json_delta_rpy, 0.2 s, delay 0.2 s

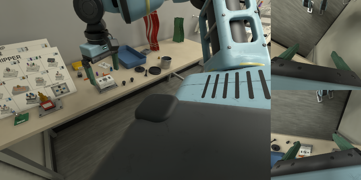R 442 -303 288, 0 0 -100, 0 100 0, 110. L 424 85 295, 0 0 -100, 0 100 0, 110. Base. Head -56 42. Camera 146 -69 530, 41 -61 -67, -83 -56 0

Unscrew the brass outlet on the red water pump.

{"base": {"forward": 4.3, "left": -9.5, "turn_left": 1.5}}
